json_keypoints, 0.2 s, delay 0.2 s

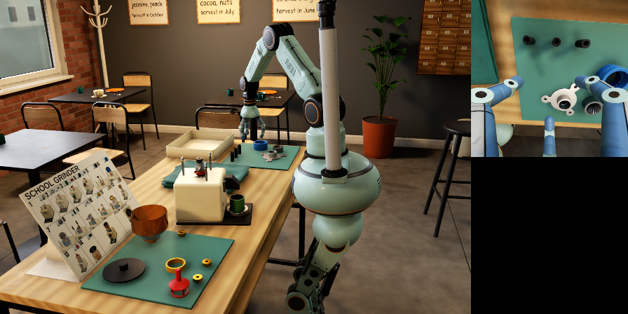R 383 -369 137, -1 1 -100, -46 -89 -1, 89, tips 0 -53 147, 46 26 147, -45 26 147. Base. Camera -187 1616 738, 29 -90 -33, -95 -30 -3
{"arm": {"points": [383.5, -370.4, 256.9, 407.7, -320.4, 137.3, 358.0, -417.6, 136.5], "thumb": [0.0, -53.0, 146.5], "index": [45.5, 26.0, 146.9], "middle": [-45.3, 26.3, 147.0]}, "base": [0.0, 0.0, 0.000]}

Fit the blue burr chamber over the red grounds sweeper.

{"arm": {"points": [380.6, -465.4, 226.8, 404.1, -416.1, 106.8, 356.1, -514.1, 106.8], "thumb": [0.0, -52.6, 146.5], "index": [45.4, 26.2, 146.8], "middle": [-45.2, 27.1, 146.9]}}
